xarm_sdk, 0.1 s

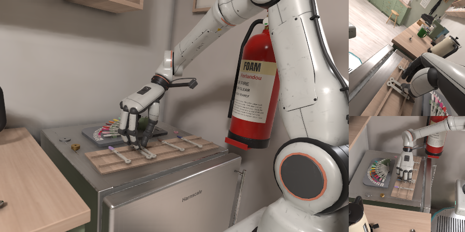R 546 61 53, -1 1 -100, -9 100 1, 12, tips 21 50 177, 33 83 178, 9 83 178, -14 57 94, -30 55 85. Base. Camera -49 430 321, 74 -63 -24, -62 -78 11
arm.set_servo_cartesian([546.4, 60.9, 53.3, 179.7, -0.3, -175.0])
arm.set_gripper_position(78)
arm.move_thumb(21.3, 49.6, 176.6)
arm.move_index(33.4, 83.2, 177.7)
arm.move_middle(8.9, 83.5, 177.7)
arm.move_ring(-14.0, 57.1, 94.0)
arm.move_little(-30.3, 55.5, 84.8)
base.move(0.0, 0.0, 0.0)

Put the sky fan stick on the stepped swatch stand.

arm.set_servo_cartesian([546.5, 61.4, 51.4, 179.5, -0.2, -175.5])
arm.set_gripper_position(79)
arm.move_thumb(21.6, 49.4, 176.1)
arm.move_index(33.2, 83.8, 177.5)
arm.move_middle(8.9, 83.7, 177.8)
arm.move_ring(-14.1, 57.1, 94.1)
arm.move_little(-30.1, 55.0, 85.0)
